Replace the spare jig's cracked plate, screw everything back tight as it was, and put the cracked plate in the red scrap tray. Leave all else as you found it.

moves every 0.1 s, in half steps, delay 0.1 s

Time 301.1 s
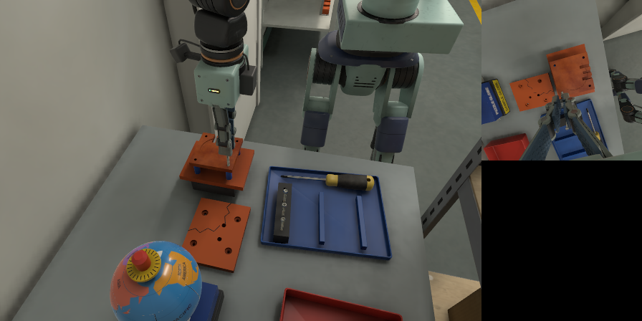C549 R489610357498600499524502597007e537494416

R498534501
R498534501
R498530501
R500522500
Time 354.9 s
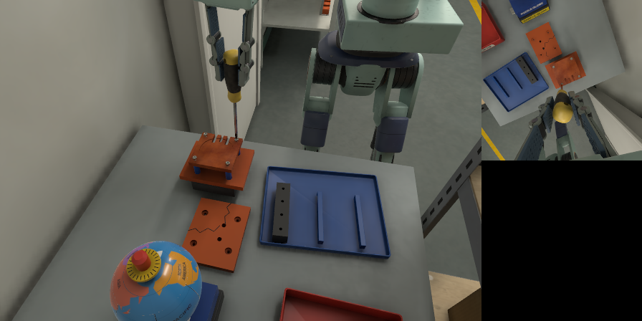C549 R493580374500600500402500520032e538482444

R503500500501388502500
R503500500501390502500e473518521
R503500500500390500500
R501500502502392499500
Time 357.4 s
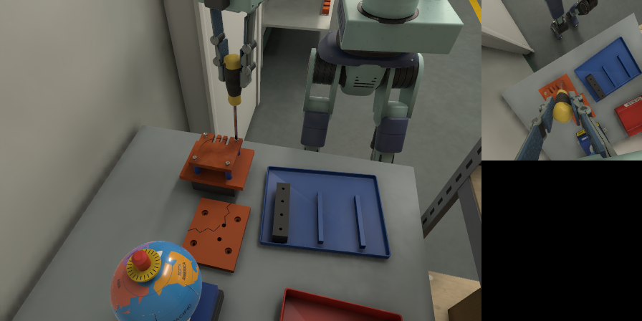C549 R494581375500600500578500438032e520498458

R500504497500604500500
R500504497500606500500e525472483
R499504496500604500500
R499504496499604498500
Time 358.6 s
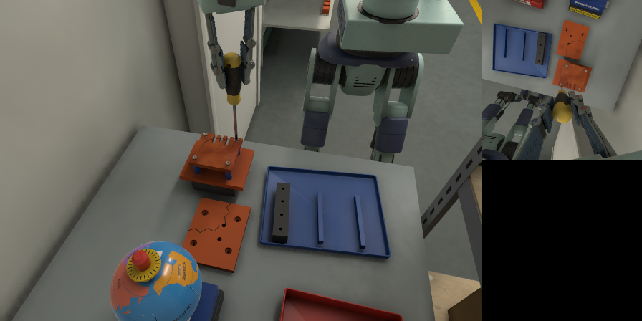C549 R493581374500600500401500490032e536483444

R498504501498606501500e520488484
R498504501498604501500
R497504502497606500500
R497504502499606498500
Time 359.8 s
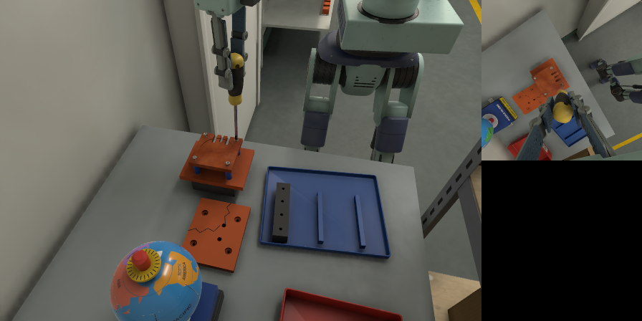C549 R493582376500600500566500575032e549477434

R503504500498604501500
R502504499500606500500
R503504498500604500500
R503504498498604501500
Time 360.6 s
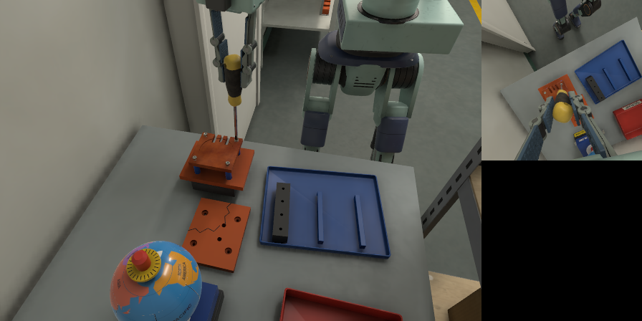C549 R494581375500600500590500456032e554476430

R498494504500410500500
R496500501500392500500
R496500501501390502500e482502516
R497500500501392502500
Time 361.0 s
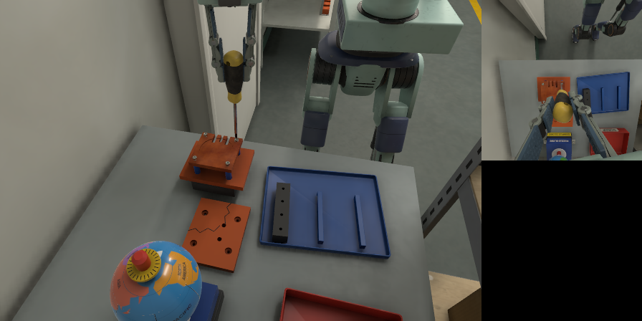C549 R493580375500600500598500522032e551477432

R497498500500390500500
R499500498500390500500
R497500500500390500500
R498500497503392500500e478508517
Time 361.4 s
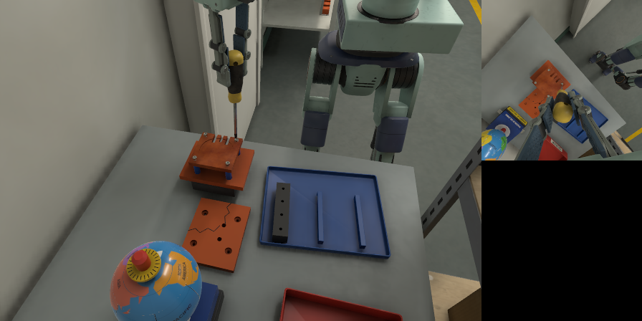C549 R493580375500600500548500587032e548477436

R498500497503392500500
R499500498500392500500
R500500497500392500500
R500500497500390500500e480510516
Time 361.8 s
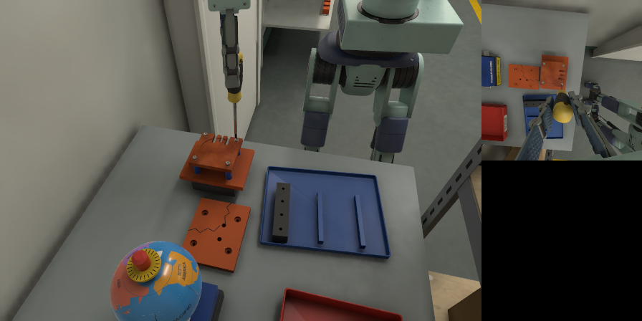C549 R492580375500600500469500595032e544479439

R499500496501388502500
R500500497501392502500
R503500498503390500500e475512520
R504500499502390499500
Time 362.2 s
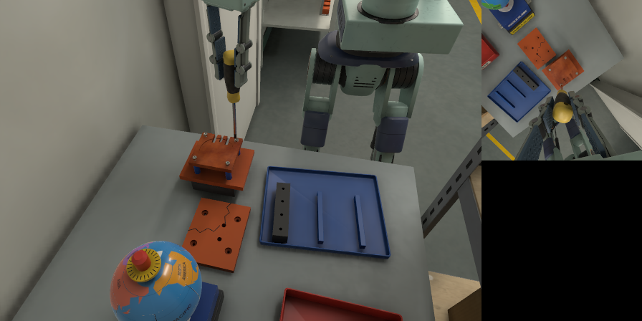C549 R493580374500600500408500540032e539481443

R504500499500390500500
R504498499500392500500
R504500499501390502500e473518521
R502500499501390502500
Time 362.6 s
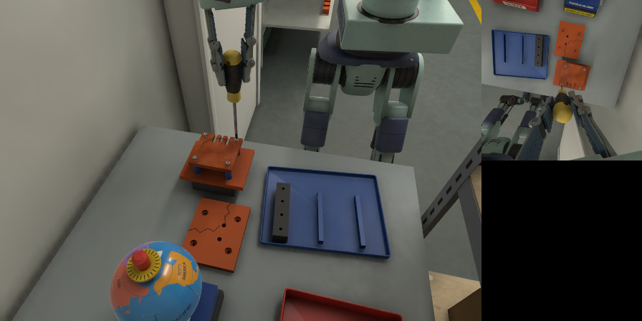C549 R494580374500600500409500458032e534484447

R502500503502392499500
R504500502502392499500e472524522
R501500502500392500500
R501500502500390500500
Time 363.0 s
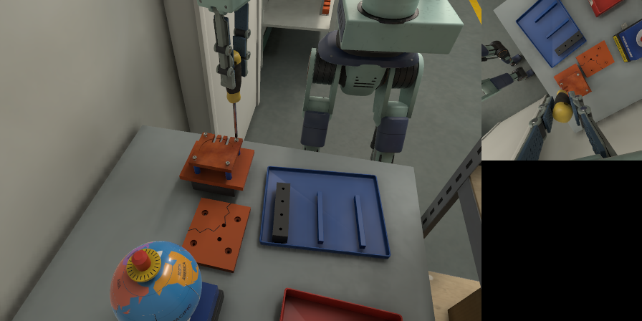C549 R494580374500600500470500405032e528489452

R501500504501390502500e470528524
R501500504501392502500
R501500504500392500500
R500500503500390500500
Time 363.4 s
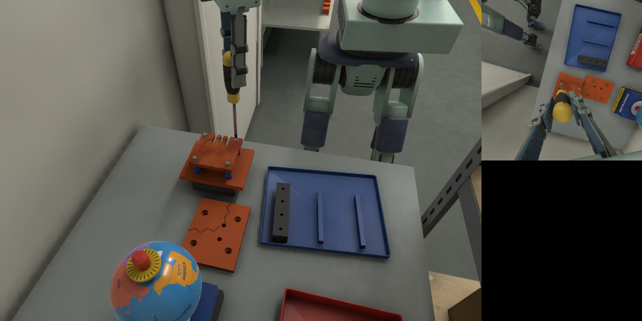C549 R494580375500600500551500414032e522495457

R498500501500398500500e471534515
R500500503502438499500
R501500502500478500500
R502500499
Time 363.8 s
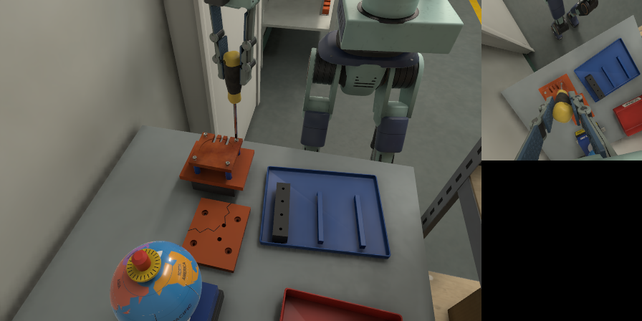C549 R494580375501600500590499457032e518500459

hold
hold
R500502500
R500506500
R499510498
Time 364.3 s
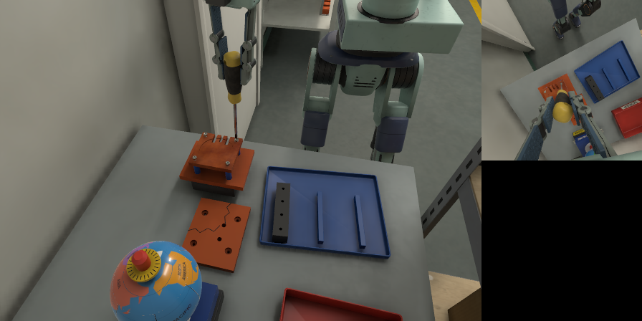C549 R494580375500600499590500457032e518500459

R500510500500506500500
R500506497500542500500
R502504496500582500500
R502504496500602500500e523472484
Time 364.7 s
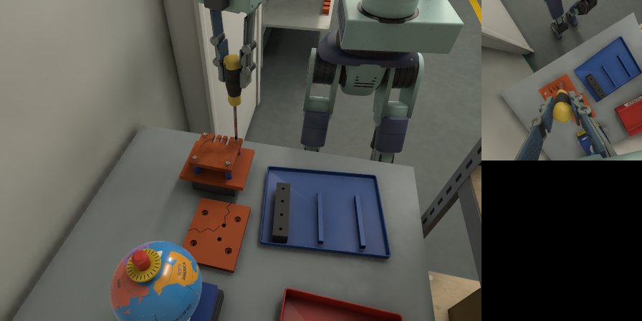C549 R494581375500600500579500439032e520497457

R502504496500606500500
R500504497499604498500
R499504496497606500500
R499504496500604500500e525478480
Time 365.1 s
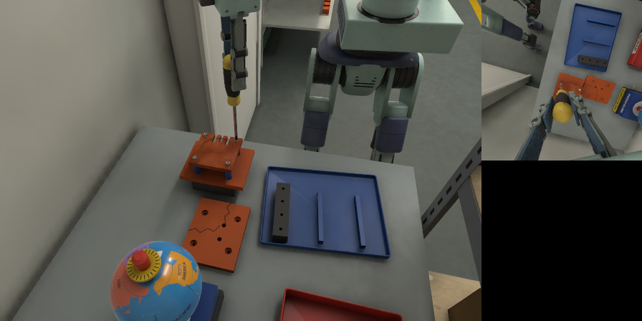C549 R494582374500600500511500401032e526491453

R499504496500604500500
R498504497497606500500
R498504497497606500500
R498504497500604500500e519484479
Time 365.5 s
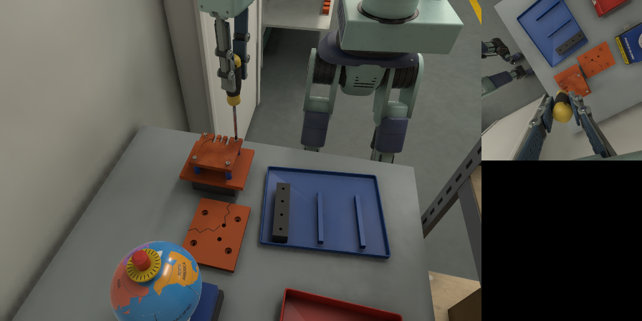C549 R494582374500600500437500423032e532486448

R498504497500604500500
R496504498497606500500
R496504501497606500500
R496504501498604501500
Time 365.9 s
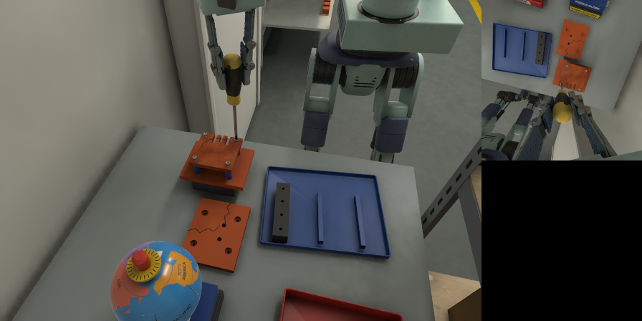C549 R493582374500600500400500491032e537483444

R497504500498604501500e519490485
R498504501498606501500
R497504502497604500500
R498504501497606500500
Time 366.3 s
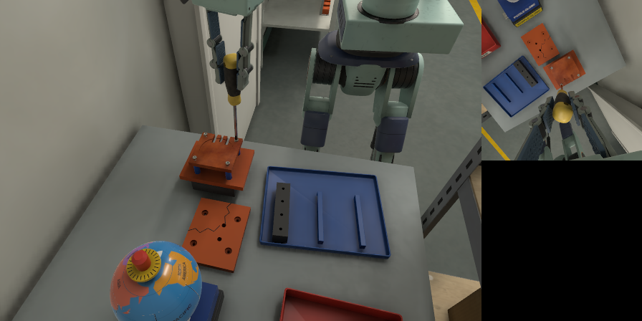C549 R493582374500600500424500565032e541480440

R498504501500604500500
R501504502500602500500e516494488
R501504502498602501500
R502504503497606500500
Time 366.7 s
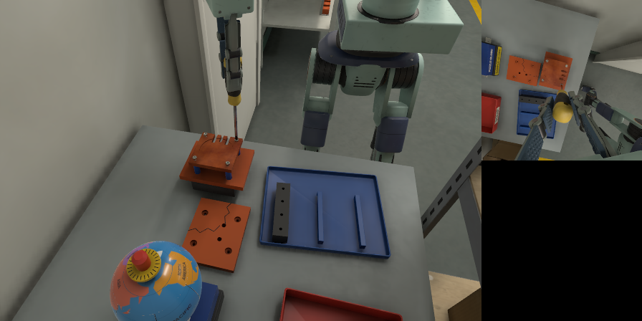C549 R492582375500600501492499600032e545479437

R501504502497606500500
R503504500498604501500
R503504500498604501500
R503504500497606500500e513496490
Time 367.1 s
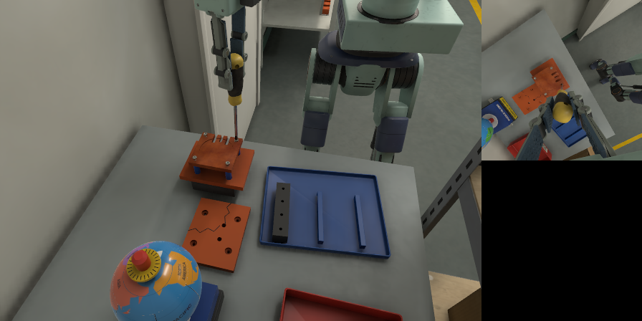C549 R493582375500600500566500575032e550477433

R502504499497604500500
R503504498498606501500
R503504498498604501500
R502504496498604501500
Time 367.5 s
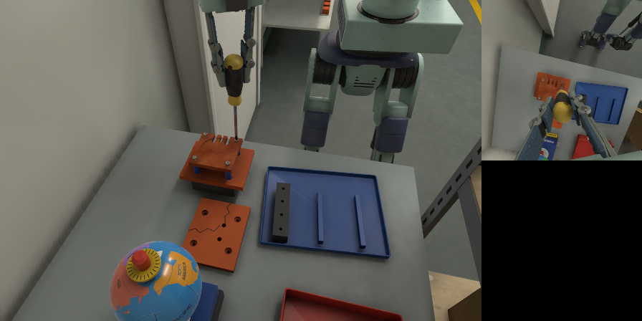C549 R494582376500600501600500505032e553477430

R500504497497594500500e508498491
R500496497498552501500
R500490500498500501500
R498488501500448500500
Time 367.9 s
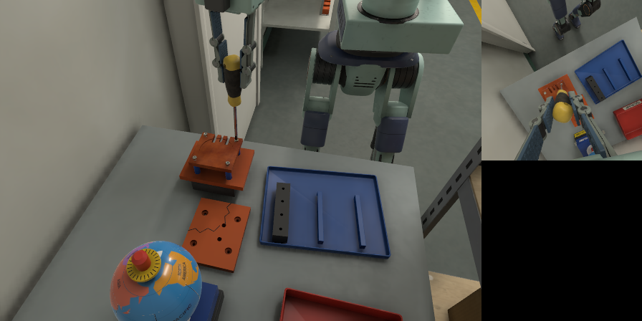C549 R494581375500600500589500455032e554476429

R497494502500414500500
R496500501501402502500
R497500500501398502500e484502518
R497500500500398500500
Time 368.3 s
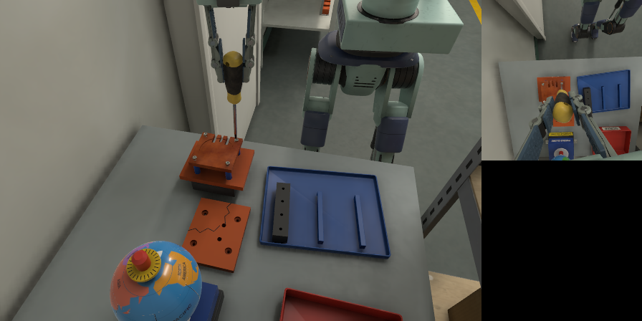C549 R493580375500600500598500518032e552476432

R496500501500396500500
R497500500500396500500
R499498498503400500500
R498498497503398500500e481508515
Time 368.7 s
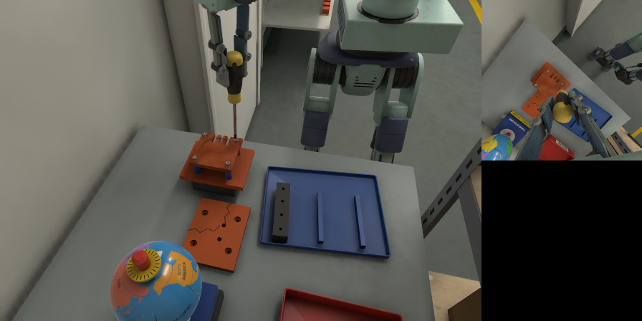C549 R493580375500600500557500582032e549477435

R498500497500396500500
R499500498500398500500
R500500497500398500500
R500500497503398500500
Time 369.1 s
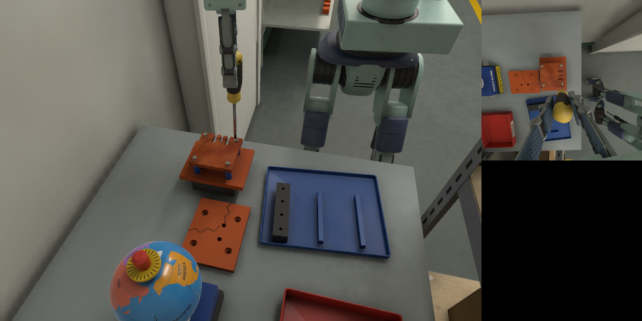C549 R492580375500600500483500598032e545479438

R500500497503396500500e478508517
R502500496500400500500
R502500499500396500500
R503500498500396500500
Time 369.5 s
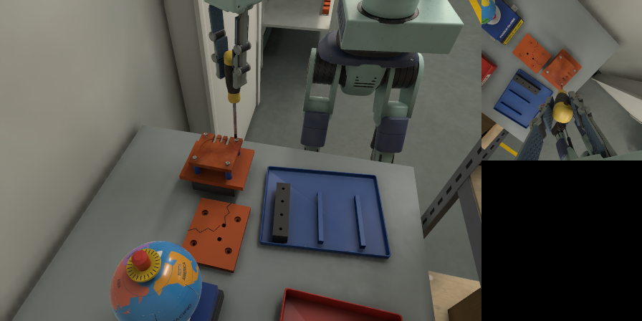C549 R493580374500600500418500557032e541480441

R503500498500398500500e479512519
R502500499501398502500
R503500500501398502500
R504500499503396500500e475516520
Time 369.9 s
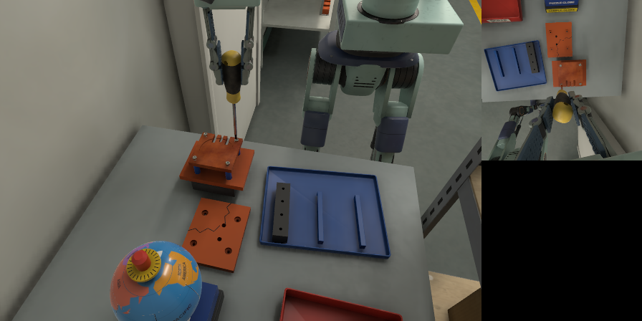C549 R493580374500600500401500483032e537483445

R503500500503396500500
R501500502500396500500
R504500502500406500500
R503500500500444500500
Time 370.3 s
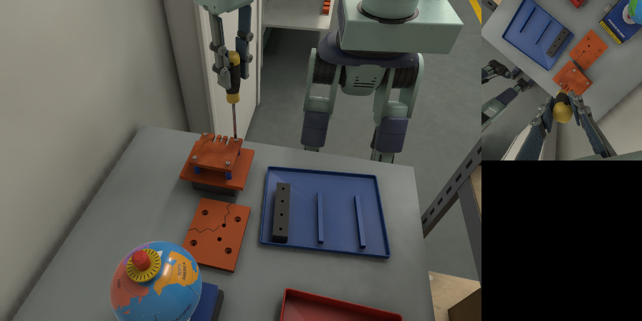C549 R494580374500600500442500418032e532486449

R500500500500478500500
hold
hold
R501500502
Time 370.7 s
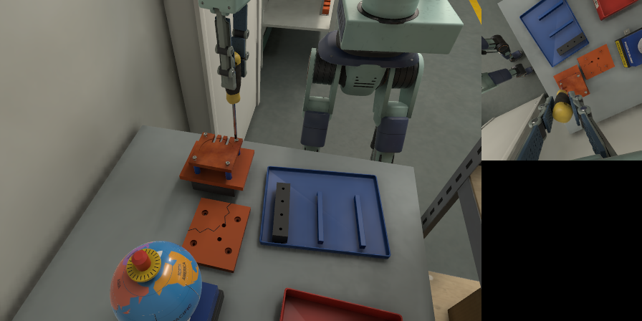C549 R494580374500600500458500409032e531487450

R502504503
R501508502e492506503
R500510500500508500500
R497508500500546500500
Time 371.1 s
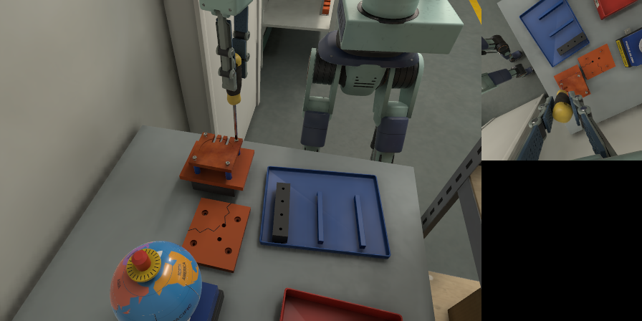C549 R494582374500600500455500410032e530487450

R497504500500586500500
R496504498500606500500
R496504498500608500500e521486478
R497504500500608500500
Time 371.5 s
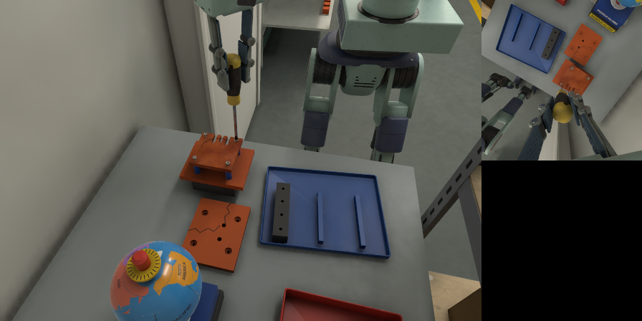C549 R493582374500600500407500462032e535484446

R496504501500610500500
R497504502500610500500
R497504502500608500500
R497504502500610500500e519492485
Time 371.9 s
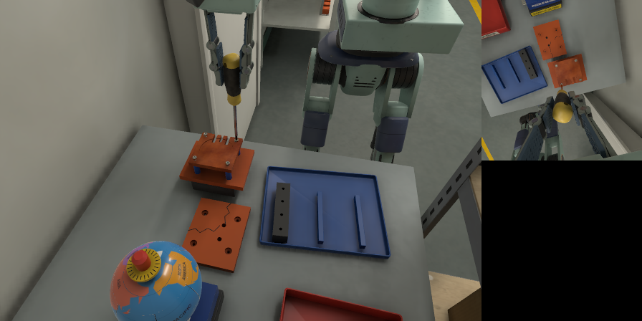C549 R493582374500600500409500543032e540481441

R497504502500612500500
R498504504500610500500
R498504504498610501500
R501504504500608500500
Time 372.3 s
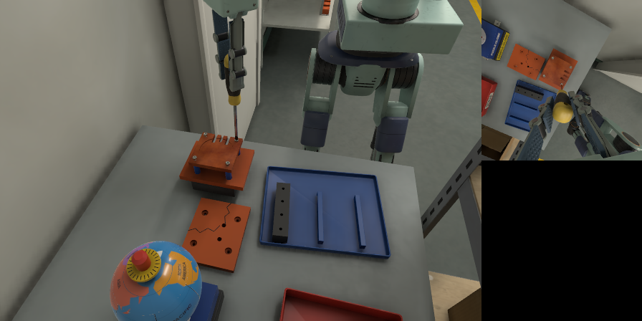C549 R492582375501600500472501596032e544479438

R500504503500600500500e514494489
R501504502501566502500
hold
R498504501500504500500
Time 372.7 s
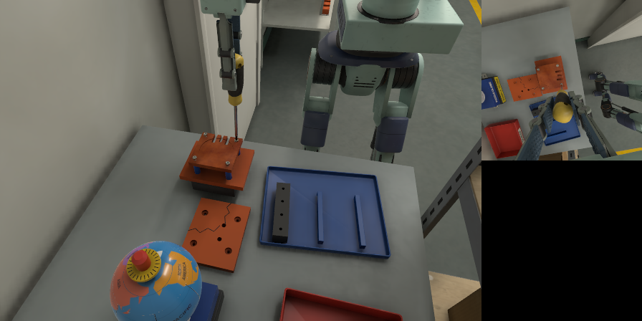C549 R493582375500600500520500598032e547478436

hold
hold
R501504502501544502500
R501504502501586502500
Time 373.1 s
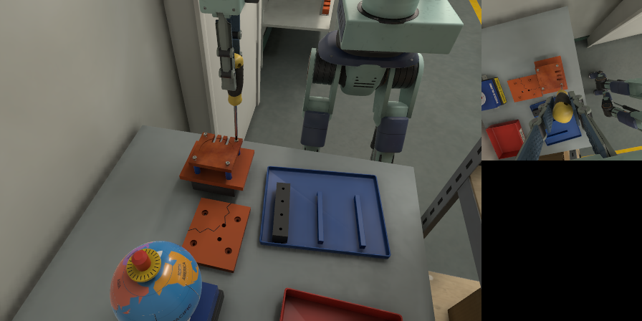C549 R493582376500600500533500594032e547478435

R501504502500600500500
R501504502500596500500
R501504502500560500500
R501504502501522502500
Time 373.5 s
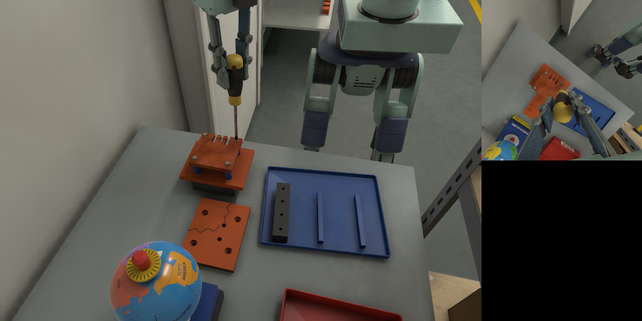C549 R493582376500600500582500557032e550477432

hold
hold
R501504502500544500500e502500499
R501504502500588500500
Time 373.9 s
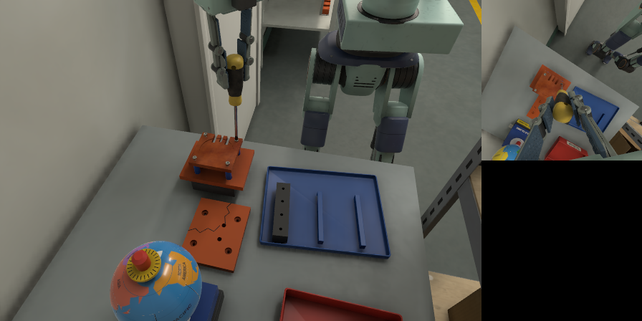C549 R493582376500600500589500545032e551477432

R503504500500604500500
R503504500500598500500
R503504500500564500500
hold
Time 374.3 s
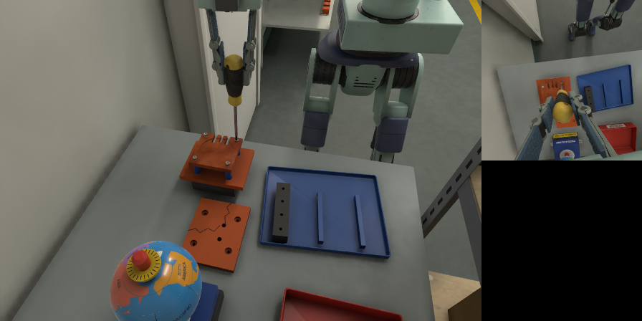C549 R494582376500600499599500483032e554476430

hold
hold
R500504500500548500500
R502504499500586500500e505500491
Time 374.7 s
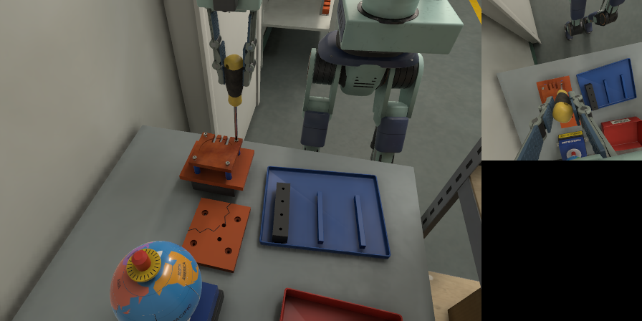C549 R494582376500600499595500469032e554476429

R502504499500566500500
hold
hold
hold
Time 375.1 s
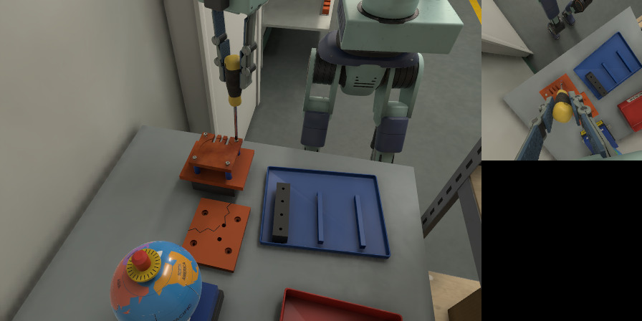C549 R494582376500600499584500445032e555476429

R498496501502496499500
R498488501502486499500
R497482500500474500500
R496482498501460502500
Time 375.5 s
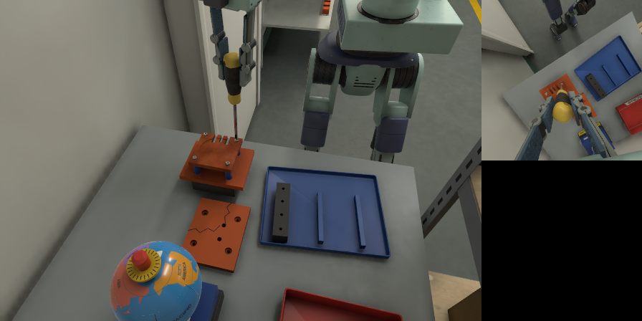C549 R494580376500600500589500454032e555476429

R489484493501438502500
R483484488500418500500
R476486486500408500500
R474490483500408500500
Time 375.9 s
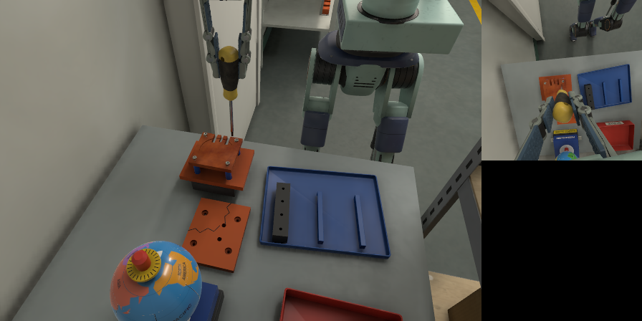C549 R490576373500600500600500510032e552477430

R472494484501406502500e464518503
R472494484501408502500
R471494482500408500500
R472496481500406500500
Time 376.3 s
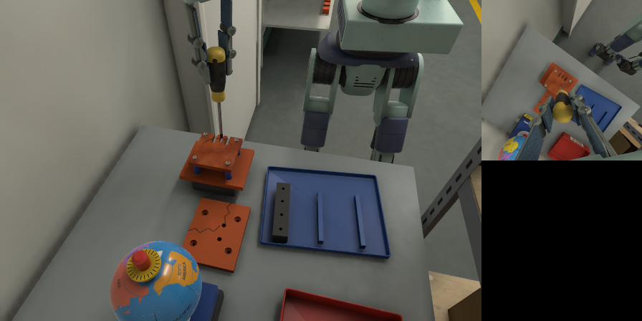C549 R484575369500600500569500572032e544482429

R470500481500406500500
R471500482500408500500
R471502482501406502500e462530500
R472504484501406502500
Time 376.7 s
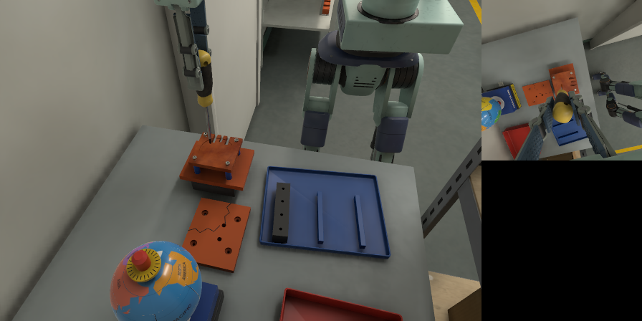C549 R478575365500600500504500600032e536488429

R475504484500408500500
R475506484500406500500
R479510486500410500500
R484512490498422501500
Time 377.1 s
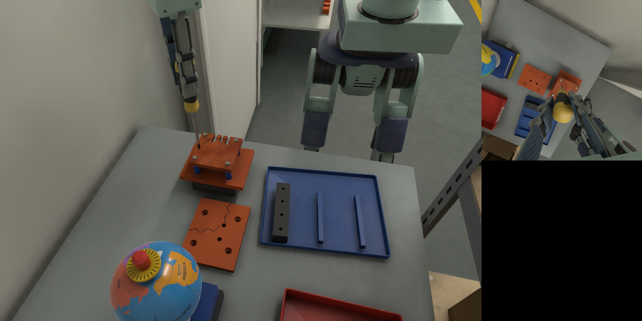C549 R472577362501600500439500579032e529495427

R491514495500444503500
R496512498501468502500
R499506498500484500500
hold
